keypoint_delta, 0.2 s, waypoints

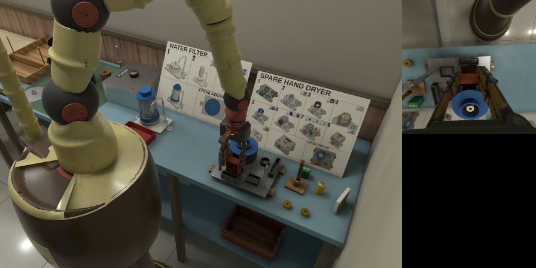R 99 872 825, 1 100 1, -87 0 49, 47. Base. Camera 969, -1 67 74, 100 2 0

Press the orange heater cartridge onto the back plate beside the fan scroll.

R499513500491499503509500494 B500501500
